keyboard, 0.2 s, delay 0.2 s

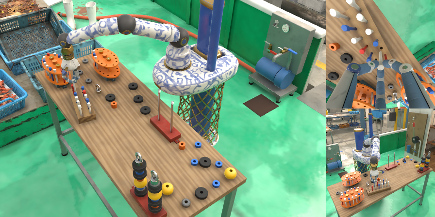R -487 1161 1526, 0 100 0, -80 0 60, 9, tips 0 -13 145, 11 7 146, -10 6 146. Base. Camera 1326, 1 67 74, 100 -1 0

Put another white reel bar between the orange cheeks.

> d17 r17 w39 z13
